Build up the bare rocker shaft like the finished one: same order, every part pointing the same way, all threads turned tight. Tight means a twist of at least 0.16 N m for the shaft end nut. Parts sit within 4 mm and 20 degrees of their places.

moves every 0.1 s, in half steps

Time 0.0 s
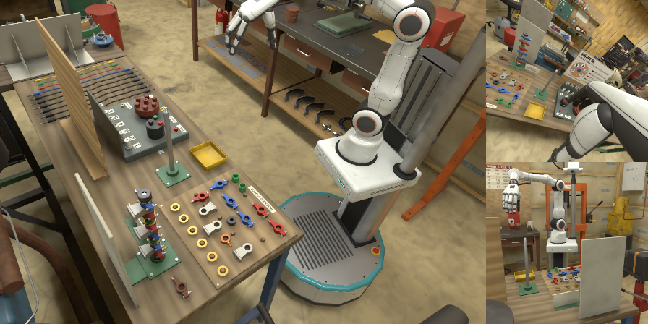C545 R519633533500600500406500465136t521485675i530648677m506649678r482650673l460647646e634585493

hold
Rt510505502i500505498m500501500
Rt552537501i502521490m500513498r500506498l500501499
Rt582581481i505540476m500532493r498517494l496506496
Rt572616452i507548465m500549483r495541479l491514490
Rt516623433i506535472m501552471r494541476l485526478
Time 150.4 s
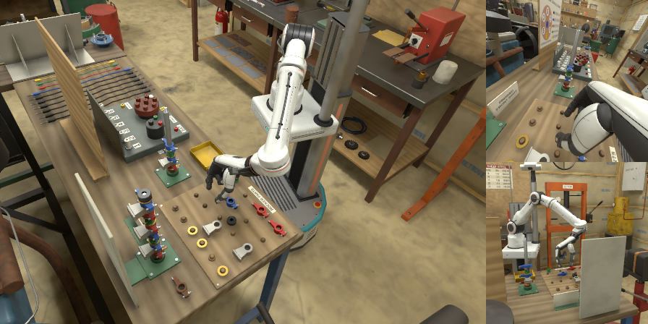C545 R493717427467592480447499585025t521534677i522599678m509562605r486557594l469556584e553613505

R520544423498464500500
R519538435498468500500
R516530451496474500500
R509516470496484500500
R504504490
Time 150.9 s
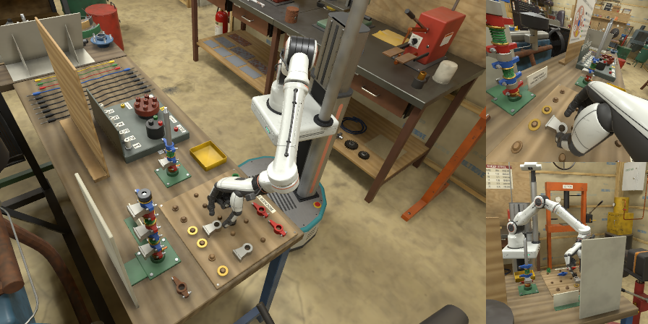C545 R498727411473592472427499569025t521534677i522599678m509562605r486557594l469556584e555619499

R500498500
hold
hold
hold
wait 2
R498496504
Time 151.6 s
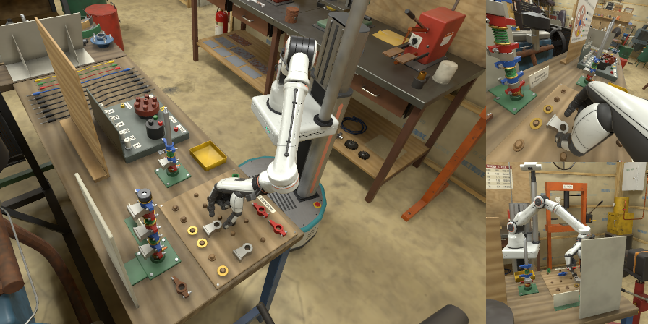C545 R498727411473592471427500568025t521534677i522599678m509562605r486557594l469556584e555619499

hold
R500498502
hold
R500500502
R494506506
R490518509
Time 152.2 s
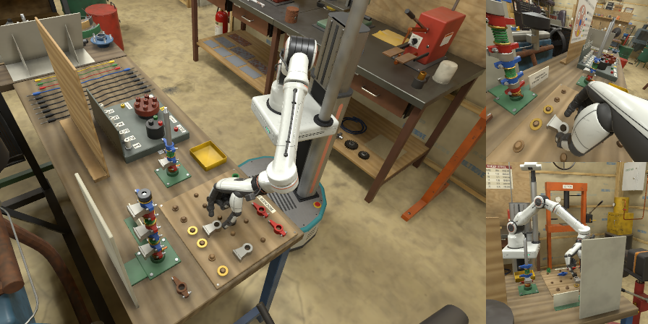C545 R497727411473592471427500568025t521534677i522599678m509562605r486557594l469556584e555619499

R492534508
R496544504
R500536502
R500522502
R502508504
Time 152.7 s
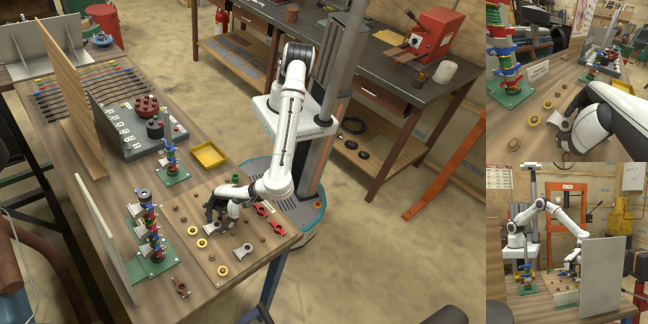C545 R496737412473592471427500569025t521534677i522599678m509562605r486557594l469556584e554623496

hold
R502498502
hold
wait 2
Rt500505500i499496500
hold
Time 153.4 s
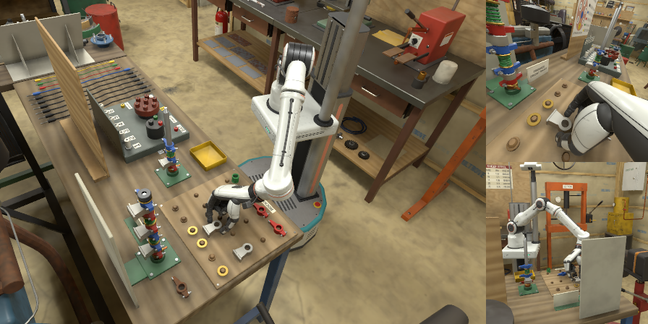C545 R496737412473592471427500568024t521535677i522598678m509562605r486557594l469556584e554623496

Ri500496500
Rt500504500i500495500
Rt500504500i500495500
Rt500504500i500495500
Rt500502499i500497499
R500498502t501508498i501491498m500500498r500500497l501500498
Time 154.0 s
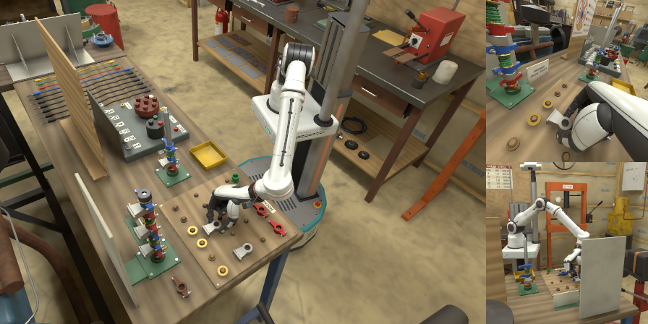C545 R496737412473592471427500568015t521541677i521593678m509562605r486557594l469556584e554623496

Rt501515496i502485496m500500495r500500496l501501496
Rt502517495i503483495r500500496
R500496502t501518495m500500495r500500496l501501496
R500492502i502484495m500500496r500500496l501501497
R500488502t501517496m500500496r500500496l501501497
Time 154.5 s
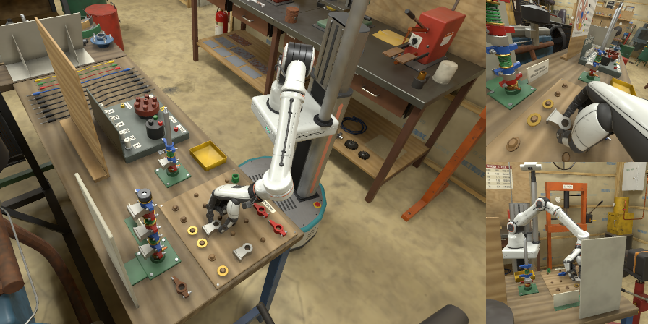C545 R496737412473592471427500568013t521542676i522591678m509562598r486557588l470557579e554623496

R500486502m500500496r500501496l500501497
R500480502m500500496r499501496l500501497
R500474504m500500496r499501496l500501497
R496460510500498500500m500500496r499501496l500501497
R489446521
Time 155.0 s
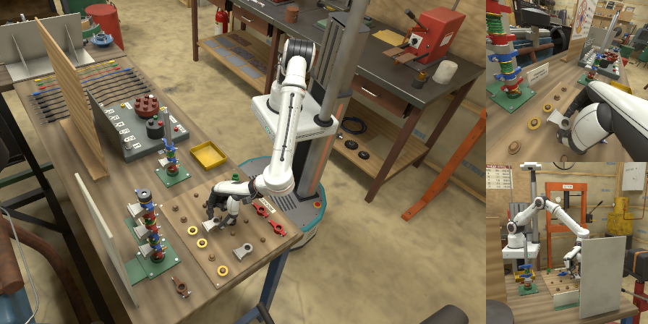C545 R495731412473592471427500568013t521542676i521591678m509562592r486558582l469559574e554620499

R478426533500498500500m500501497r500502498l500501498
R472416543500498500500
R468408546500496500500
R468408548500496500500m500501499r499502499
R465408550502496500500
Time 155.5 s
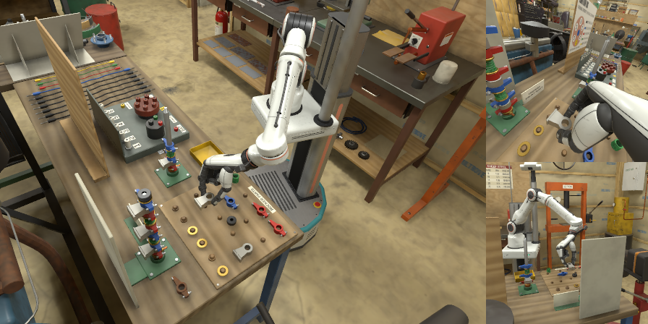C545 R488709423475592470424501565014t521542676i521591678m509563589r486560580l469560572e553605514

R465410550502496500500
R465412552500496502500
R463412554500494502500
R463412554502494500500
R461414554502494500500
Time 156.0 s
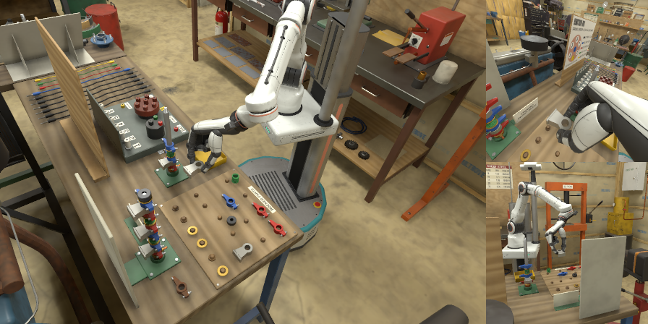C545 R478686436477592469421501561014t521542676i521591678m509564589r485561580l469560572e553593532

R461414556500494502500
R461416558500494502500
R459420560500492500500
R455422560500490500500
R451426566502490502500
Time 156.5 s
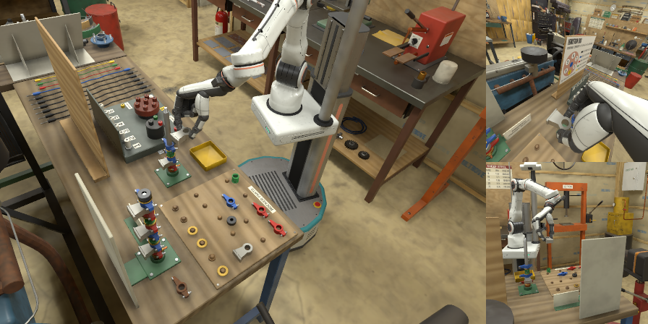C545 R467664452480592467416501554014t521542676i521591678m509564588r485561580l469560572e556587550

R447436569502490502500
R440454573500486502500
R436476577500482502500
R442494571500482502500
R457504558500484502500
